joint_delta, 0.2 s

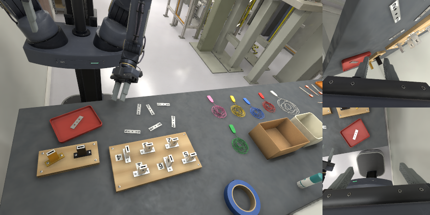R joints -27 17 -2 84 -18 88 27, 427 -127 317, 0 0 -100, 0 -100 0, 110. L joints -13 41 -25 141 -26 -58 139, 450 147 65, 79 -33 -52, 60 62 51, 34. Torso joints 534. Camera 930 92 575, -60 31 -73, 24 95 20

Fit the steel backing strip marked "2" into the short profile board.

R500500500499500501500500 L557504510505478471566500
